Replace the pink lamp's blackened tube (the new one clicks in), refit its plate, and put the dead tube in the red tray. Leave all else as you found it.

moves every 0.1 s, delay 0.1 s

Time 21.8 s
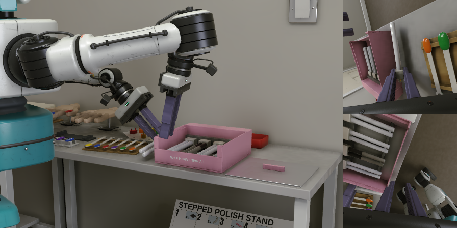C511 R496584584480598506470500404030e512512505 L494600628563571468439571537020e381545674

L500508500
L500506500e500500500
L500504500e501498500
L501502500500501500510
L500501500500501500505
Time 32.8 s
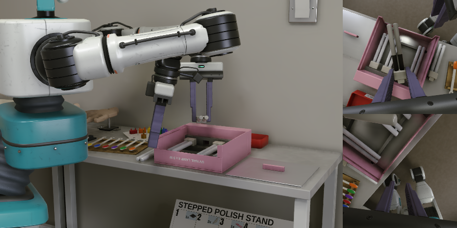C511 R485590584480598498508500400030e524512515 L522581620501596474400500498032e451523663

R481500522502483496500e491497534 L505500516492484498500
R486501523502483496512 L505500516492484498500
R492501524502483496500 L505500516492484498500
R497502525502483497500 L506500516492484497500
R504503526502483497500 L507499516493484496500
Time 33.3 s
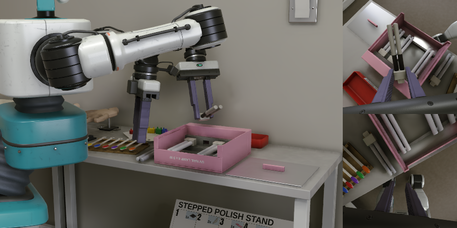C511 R476590596489599495539500408030e518511534 L525581628513591461406500467032e443526671

R509503527502483496500 L506499517493484496500
R513504528503483496500 L506500517493484496500
R516505529503483496500 L506500517493484496500
R518505529504482497500 L506501516493484495500
R517504529504482497500 L506502516494484495500
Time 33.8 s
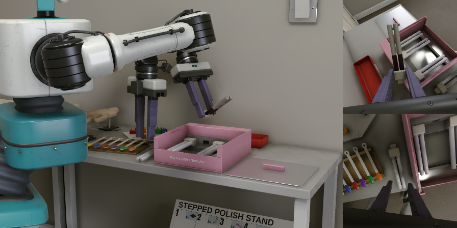C511 R481592611497600497567499426042e513513545 L528581638533584457420500440032e432530679

R516504528504484497500 L507505514494484494500
R514504525503486497500 L507508512495484494500
R511503519503489498500 L506510510495485494500
R507502512502493499500 L506510508496486494500
R503501506501496499500 L504509505497489496500
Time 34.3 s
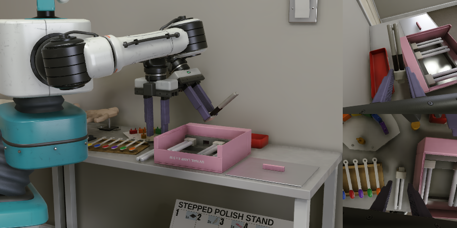C511 R490595626501600502586500448042e509517553 L532585645556574462444500417032e420536685

L502506503498493497500
L501503501
hold
hold
L500500500
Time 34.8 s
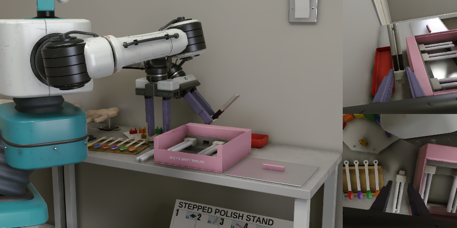C511 R490595627502600503587500451042e509517553 L533587646562571466451500413032e418537685

R501501500 L500501500
R502506502 L500506500
R504512504501501500500 L499512499
R504518504 L498513498
R503521503 L498511496
R501519502 L498507496
